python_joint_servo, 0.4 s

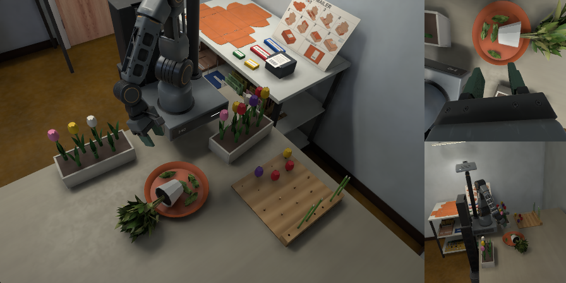R joints 63 -4 142 34 48 -113, 249 -204 248, 37 18 -91, 43 -90 -1, 47. Torso joints 516. Base. Camera 895 -476 1058, -49 41 -77, 59 81 5
arm.servo_j([1.106, -0.072, 2.476, 0.590, 0.829, -1.970])
arm.gripper.move(0.047)
torso.move(0.516)
base.move(0.000, 0.000, 0.000)

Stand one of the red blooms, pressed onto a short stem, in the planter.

arm.servo_j([0.742, 0.027, 2.461, 0.711, 0.717, -1.974])
